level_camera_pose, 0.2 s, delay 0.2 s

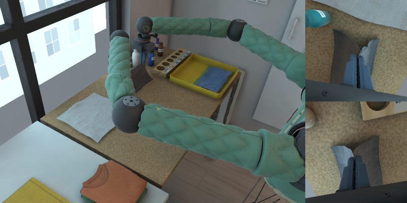R -6 780 1340, 0 100 0, 86 0 -50, 2. L -111 779 1162, 0 100 0, -86 0 51, 2. Base. Camera 1661, 4 62 79, 100 -6 0
R498695585500600500586500450002 L472695540500600500414500551002 B500500500

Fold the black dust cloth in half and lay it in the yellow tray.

R498684585500600500586500449000 L472684540500600500414500551002
